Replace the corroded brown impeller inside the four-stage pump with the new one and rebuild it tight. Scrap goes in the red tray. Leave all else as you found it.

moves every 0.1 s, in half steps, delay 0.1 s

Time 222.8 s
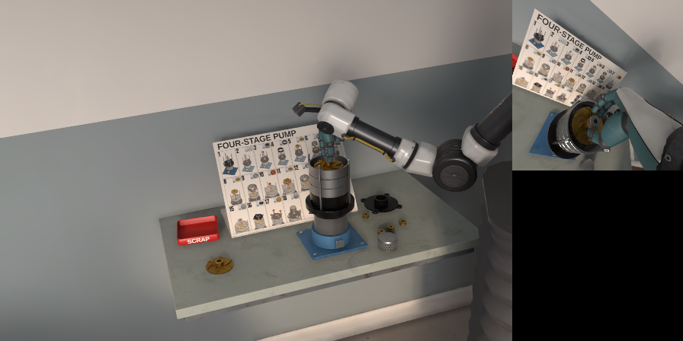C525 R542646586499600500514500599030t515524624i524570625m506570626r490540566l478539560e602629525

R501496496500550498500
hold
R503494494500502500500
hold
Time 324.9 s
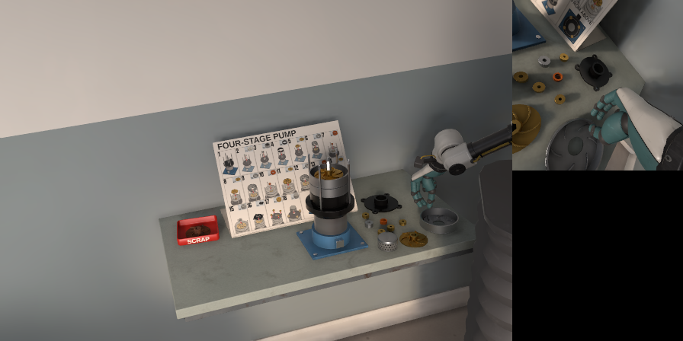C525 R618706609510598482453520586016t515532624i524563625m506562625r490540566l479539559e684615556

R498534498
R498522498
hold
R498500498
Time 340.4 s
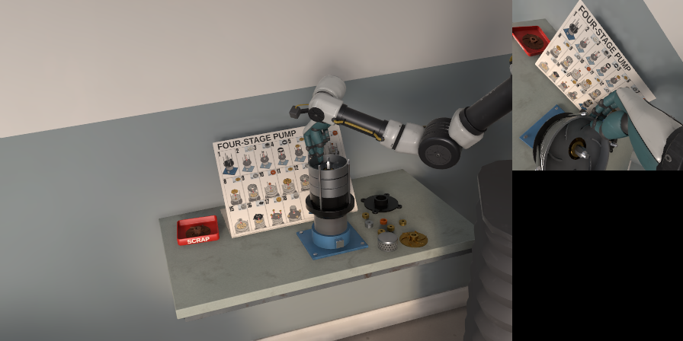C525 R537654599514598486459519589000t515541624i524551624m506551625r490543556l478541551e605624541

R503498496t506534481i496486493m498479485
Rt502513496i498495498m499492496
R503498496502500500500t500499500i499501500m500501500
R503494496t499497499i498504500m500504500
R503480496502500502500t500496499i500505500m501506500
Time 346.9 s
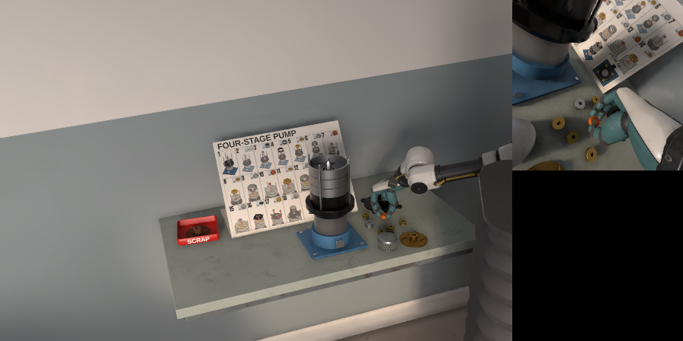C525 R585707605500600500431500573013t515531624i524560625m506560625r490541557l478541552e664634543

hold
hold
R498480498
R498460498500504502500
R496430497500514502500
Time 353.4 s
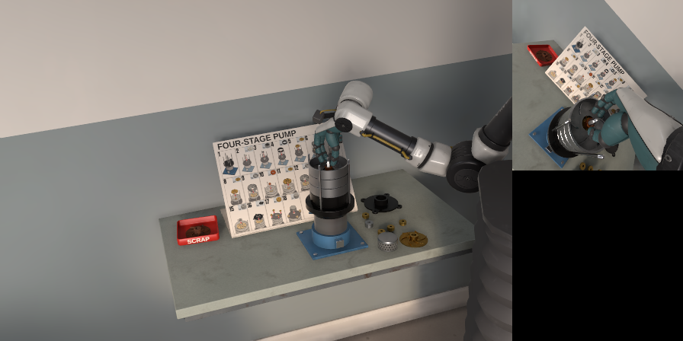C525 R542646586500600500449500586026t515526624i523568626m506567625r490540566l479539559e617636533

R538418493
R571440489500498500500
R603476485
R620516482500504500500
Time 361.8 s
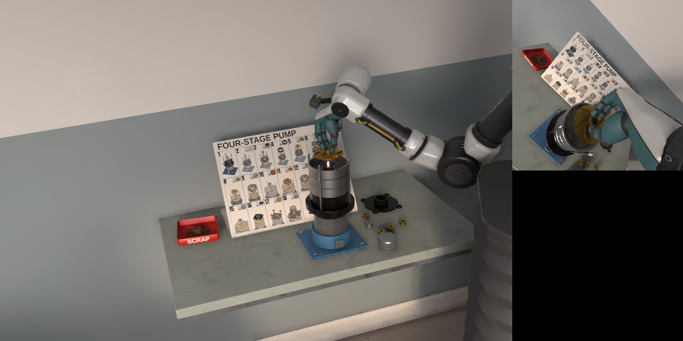C525 R542640586500600500456501590014t514531624i523561626m505559625r490543556l478542551e613634533

hold
hold
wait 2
R503496496
R505494497
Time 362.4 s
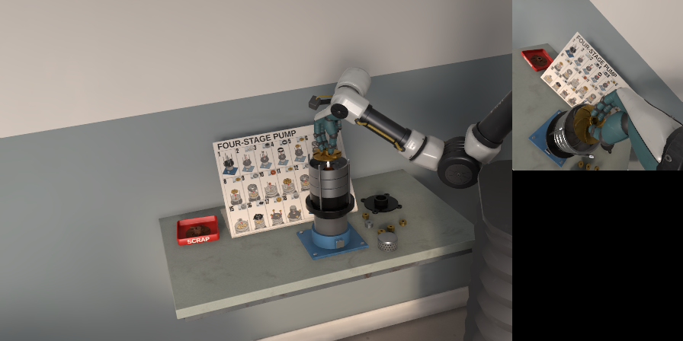C525 R542641586500600500456500590014t514531624i523561626m505559625r490543556l478542551e613634532

R505494497
hold
hold
R503504496500498500500
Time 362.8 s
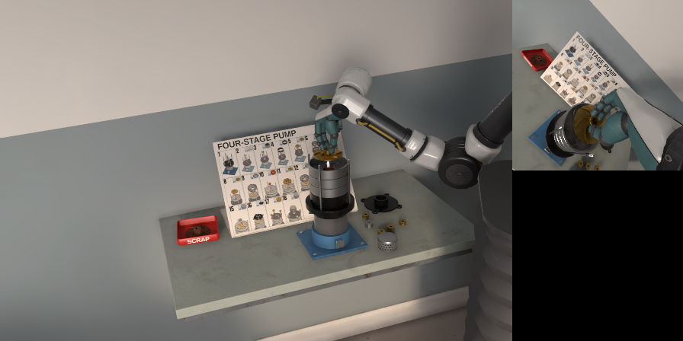C525 R542640586500600500456500590014t514531624i523561626m505559625r490543556l478542551e614634533

R503514496500494500500
R502524498
R502524498
R502516498
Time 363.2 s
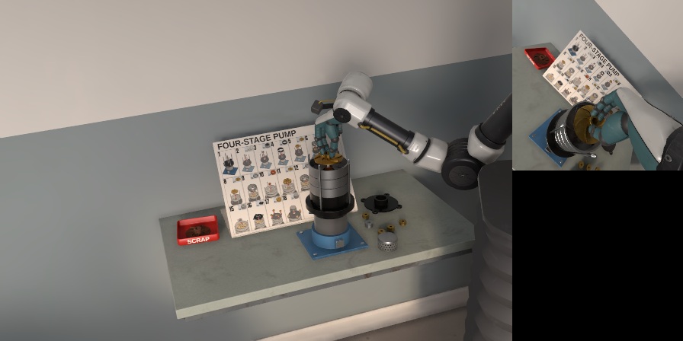C525 R543645586500600500454500589014t514531624i523561626m505559625r490543556l478542551e616635532

hold
hold
Rt501520493
hold
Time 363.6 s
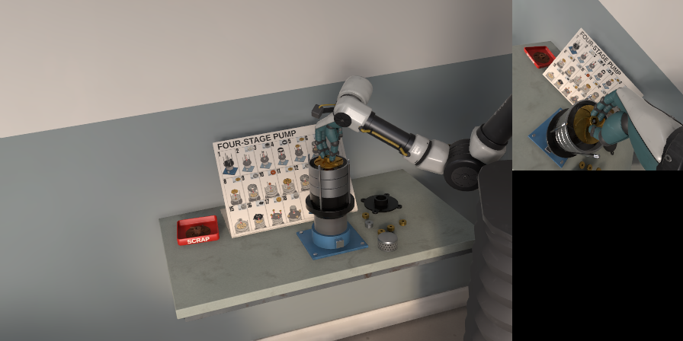C525 R543646586500600500454500589014t514531624i523561626m505559625r490543556l478542551e617636532

R501498496
R501506496
R501512496
R502512498
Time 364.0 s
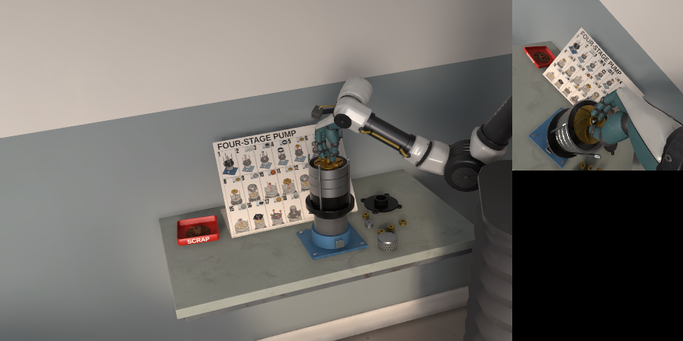C525 R542648586500600500454500589014t514531624i523560626m505559625r490543556l478542551e617636531

R502508498
hold
hold
hold
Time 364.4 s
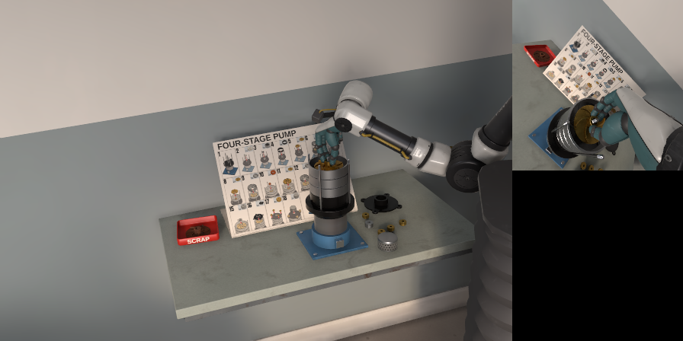C525 R542649586500600500454500589015t514530624i523561626m505559625r490543556l478542551e618636531

Rt501510497i499493498m500496499
Rt500501500i500499500m500499500
Rt500498500i500502500m500502500
R501498496t500496500i500504500m500504500
Rt500491500i500511500m500512500r500499502l500499501
Rt501490500i500512500m500513500r501497503l500500503
Rt501491500i500511499m501508500r500498506l500499504
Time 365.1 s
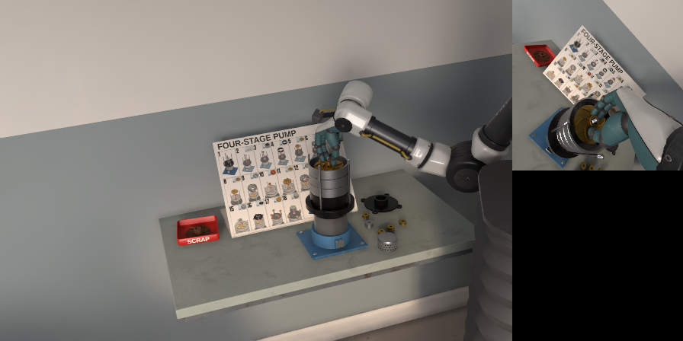C525 R543649586500600500454500589032t514522624i523569626m505569625r490541558l478541552e618636531

Rt502494500i500507499r500499504
Rt501500500r500500503l501498505
Rt500503500i501498500r500500505l501498505
Rt500510499i500497500m500497499r500500504l501499503
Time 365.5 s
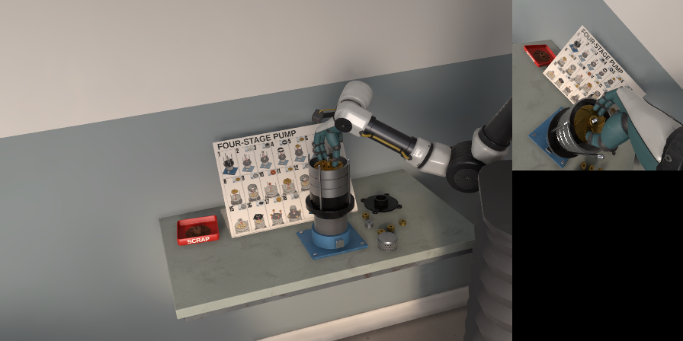C525 R543649586500600500454500589040t515519624i523576625m506572625r490540563l478539558e618636531

Rt501517497i500493500m500493498r500501500l500500499
Rt502522495i499491499m500490497r500500497l501500497
Ri499492499r500500497l501500497
Rt501509498i500496499m500496499r500500497l501501498
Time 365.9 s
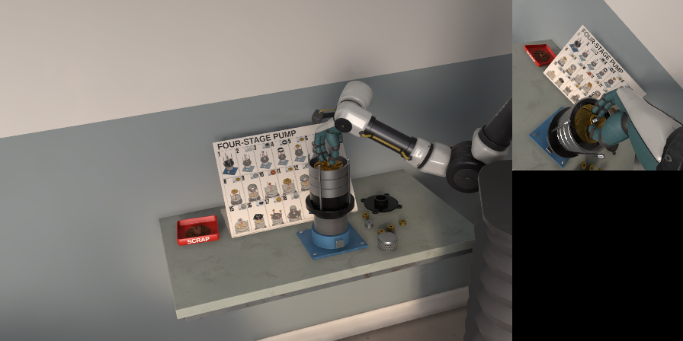C525 R543649586500600499454501589017t516532622i523566624m506564623r490540562l479539556e618636531

Rt500504500m500499501r500500497l501501498
R498486502502496500500t500501500i500502501m500500501l500500498
R498470502502488500500t500499500i500503501m500501501r500500497l500500498
R502444502500484500500t500501500i500501501m500499500r500501498
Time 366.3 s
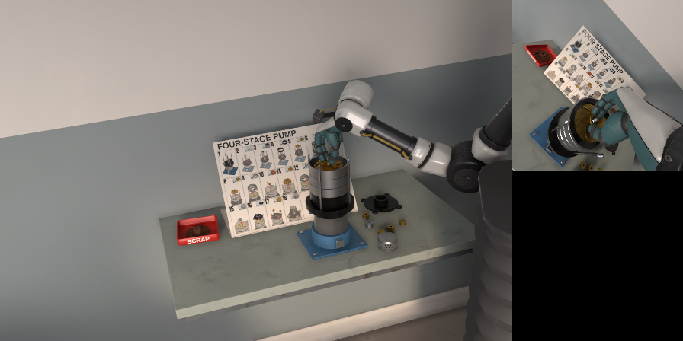C525 R542647586500600500451500587018t516532623i523567625m506564624r490540560l479540554e618636532

R508416502500484500500t499490502i501504501m500507502r500500504l500499504
R534420513l500499504
R575448535500502500500t500491501m500507501
R604490551500510500500r500500502l500500502
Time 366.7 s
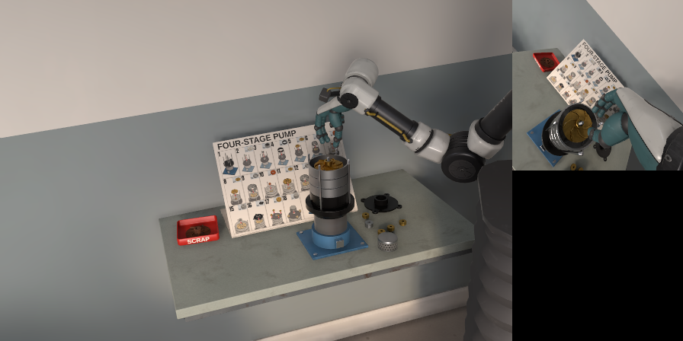C525 R548635589500600500446500584032t515523625i524571626m506571626r490540563l479539557e622632542

R608510553500510500500r500500502
R597522547500506500500r500500502l500500502
R580548538500498500500r500500502
R566580529500488500500
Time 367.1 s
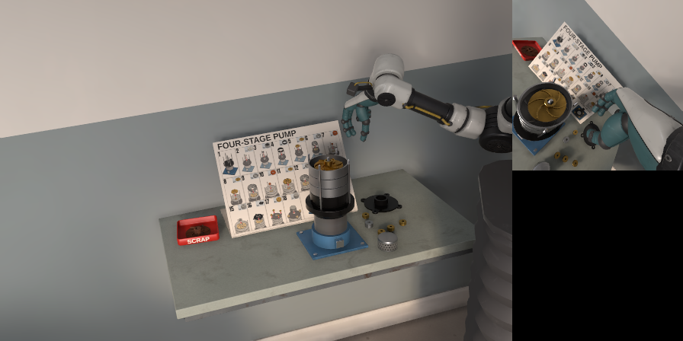C525 R568640600500600501449499586034t515522624i524571626m506572625r490540565l478539559e654621562

R542612516498480500500
R519626508498474500500
R504634501500470500500
R500636500502468500500
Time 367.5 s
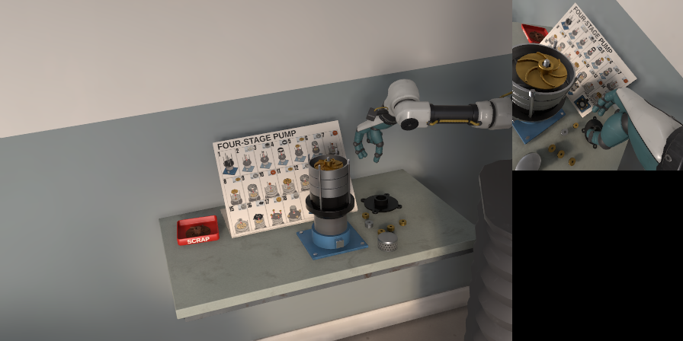C525 R574664602500600499436501577034t515522624i524571626m506572625r490540566l478539560e667620560

R498634500502468500500
R498634500500468500500
R498628498500468500500
R498616498502472502500
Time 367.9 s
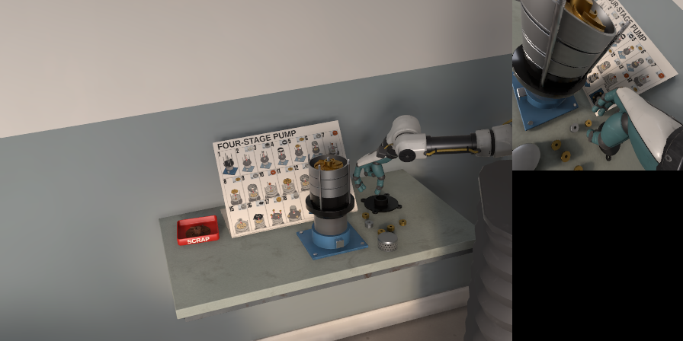C525 R574690602501600499421501561034t515522624i524571626m506572625r490540566l478539560e663630549

R498590498502480502500
R498562498502488500500
R498532498
hold
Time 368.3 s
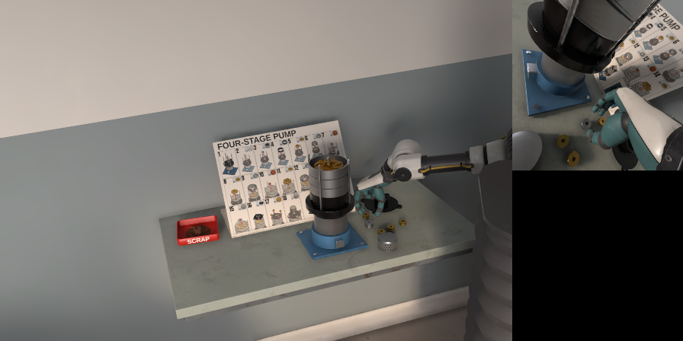C525 R574704602500600500415500553034t515522624i524571626m506572625r490540566l478539560e658635545

hold
R498496498500500500500
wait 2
R498514500
R498530500
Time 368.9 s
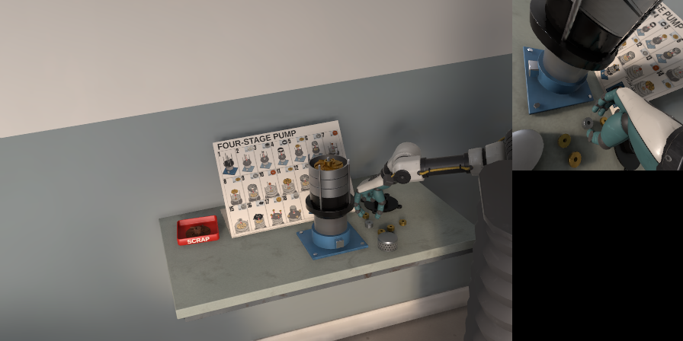C525 R574705602500600500415500553034t515522624i524571626m506572625r490540566l478539560e657635544

R498538498
R498532498
R498518498
hold
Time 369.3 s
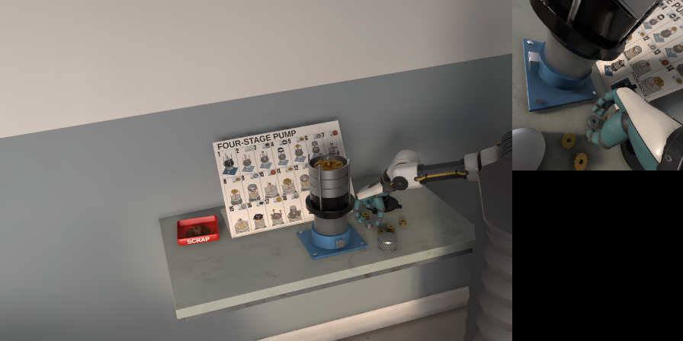C525 R573712602500600500415500553034t515522624i524571626m506572625r490540566l478539560e653637542

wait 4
R498496498
hold
hold
Rt500505500i500494500m500495500
hold
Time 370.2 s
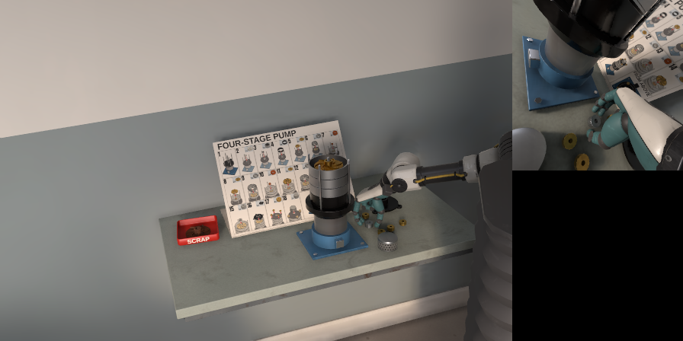C525 R573712602500600500415500553033t515523624i524570626m506571625r490540566l478539560e653637542

Ri500494500m500495500
Rt500504500i500494500m500495500
Rt500504500i500494500m500495500
Rt500504500i500494500m500495500
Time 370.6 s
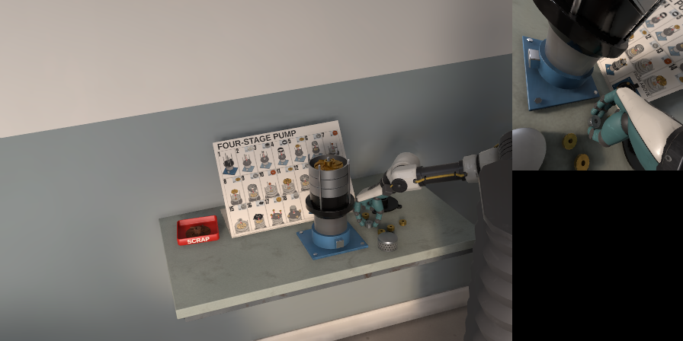C525 R573712602500600500415500553020t515528624i524562626m506564625r490540566l478539560e653637542

Rt500499500i500498500m500495500
Rt500503499i499497499m500498499
Rt501510497i499495498m500497498r500500498l501500498
Rt501516496i499493498m499496498r500500497
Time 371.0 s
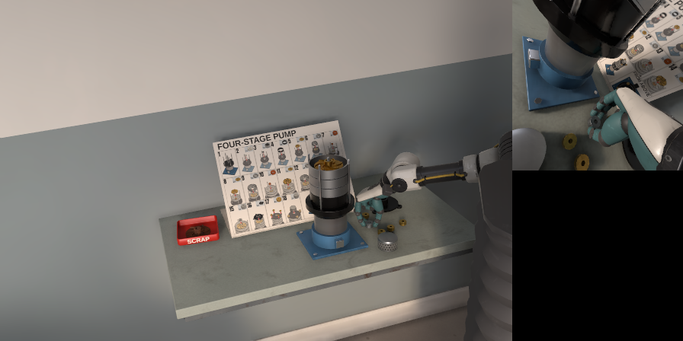C525 R573712602500600500415500553018t515528624i524560626m507562625r490540566l479539559e653637542

R498492500t501516496i499493498m499495498l501501497
R498484498m499494497r500500497
R500474498i498492497m500493497r500500497l501500497
R500468498l500500498
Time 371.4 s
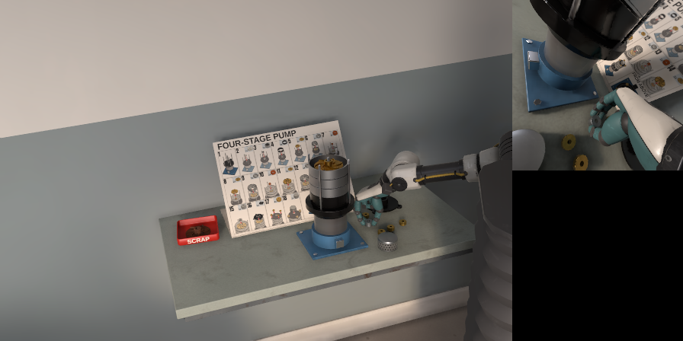C525 R573710602500600500415500553016t515530624i524560626m506562625r490540562l479540556e654636543

R500472498r500500497l500500498
R500482498t502514496r500500497l500500498
R500492498
Rr499501498l500501498
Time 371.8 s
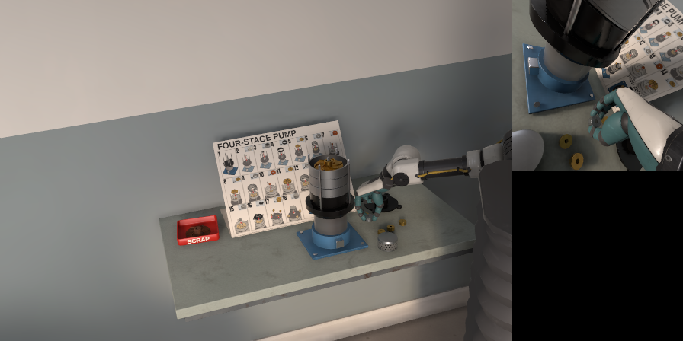C525 R573707602500600500415500553016t515530624i524560625m506562625r491540559l479539553e656635544

hold
R498494498500498500500
R498478498500496500500r500501499l500501499
R500458498500490500500
R502434500500472500500
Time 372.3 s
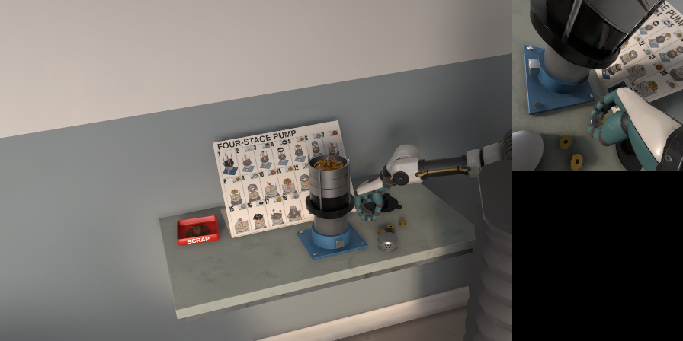C525 R573705602500600500414500551016t515530624i524560625m506562625r490541557l478541552e658634545

R502414500500450500500r500501499l500501499
R500394500500430500500
R498384498500418500500
R498376498500412500500
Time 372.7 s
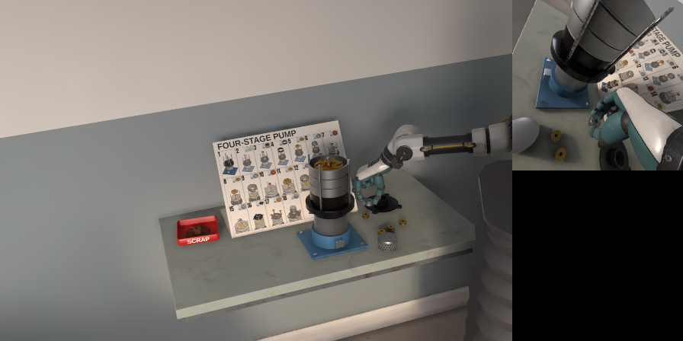C525 R573688602500600500402500519016t515530624i524560625m506562625r490542556l478542551e665620561

R498370498498410500500
R498368498498408500500
R496366497498408500500
R491368492498408502500
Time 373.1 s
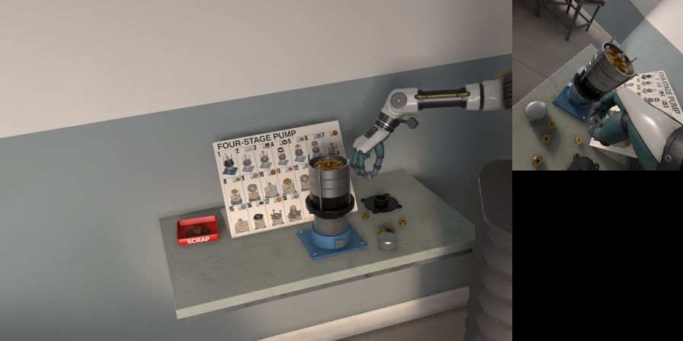C525 R573664602500600501409501459016t515530624i524560625m506562625r490542556l478542551e661603575

R482368488498410502500
R456384473498422500500
R426404459498438498500
R399436442498462498500
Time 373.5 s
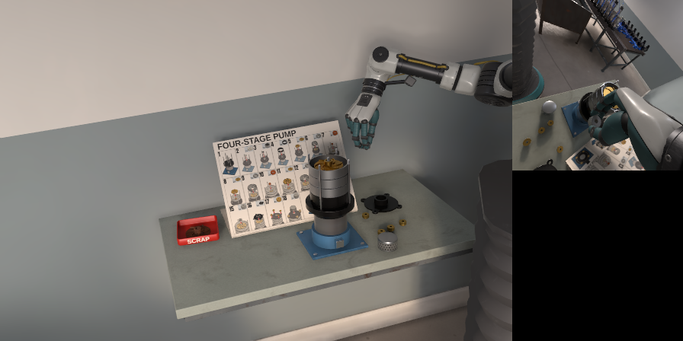C525 R568641599499600500444500417016t515530624i524560625m506562625r490542556l478542551e638605574

R388462438500482500500
R394492439
R412512448
R446530465
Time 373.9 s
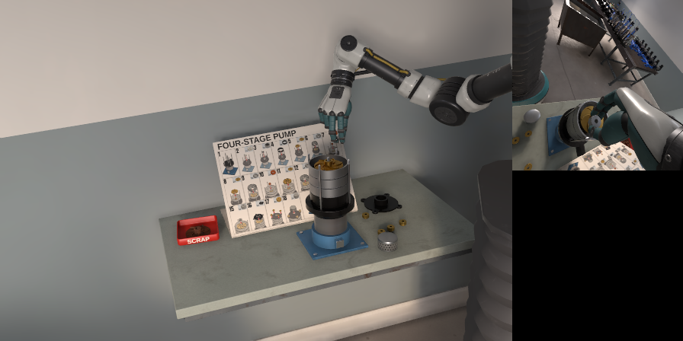C525 R547636588500600500454500411016t515530624i524560625m506562625r490542556l478542551e613609564

R479538484
R499528496
R504512499
hold
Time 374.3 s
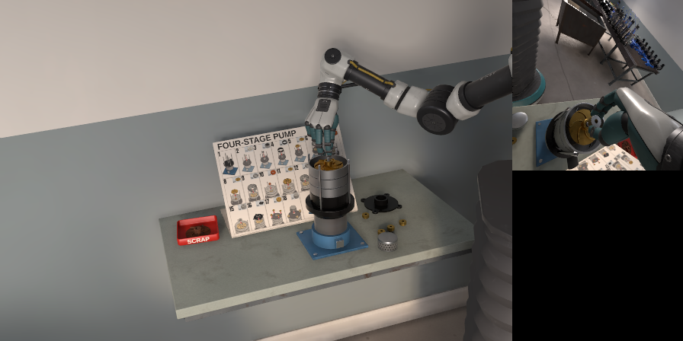C525 R542642586500600500454500411016t515530624i524560625m506562625r490542556l478542551e611611561

R501496496
hold
R501498496
R501504496
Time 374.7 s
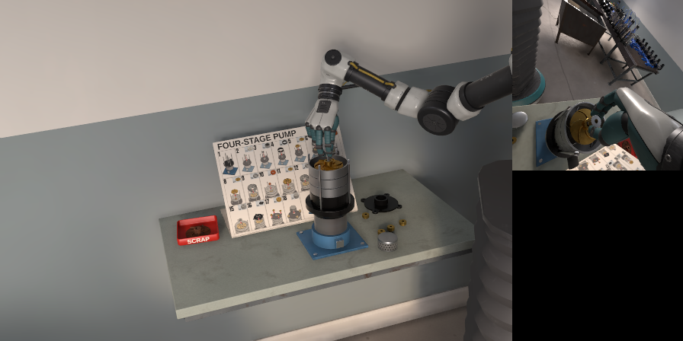C525 R542643586500600500454500411016t515530624i524560625m506562625r490542556l478542551e610611561

R503510496
R503512496
R503510496
R503510496500500498500
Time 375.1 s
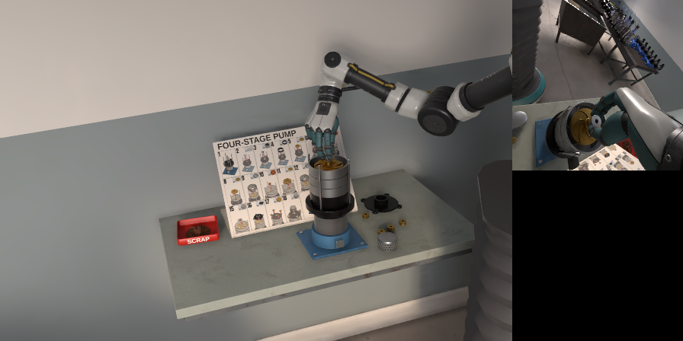C525 R542644586499600500454500411016t515530624i524560625m506562625r490542556l478542551e611612560

hold
hold
R502496498
R502486498
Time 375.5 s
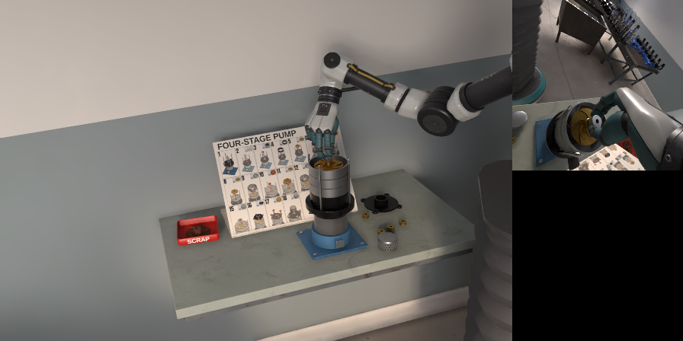C525 R542644585500600500454500411016t515530624i524559625m506562625r490542556l478542551e610611560

R502484498
hold
hold
hold
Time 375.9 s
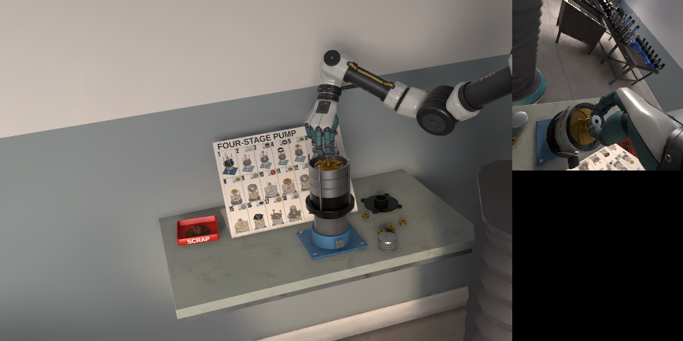C525 R542643586500600500454500411016t515530624i524559625m506562625r490542556l478542551e610611560

hold
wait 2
R503496496
hold
hold
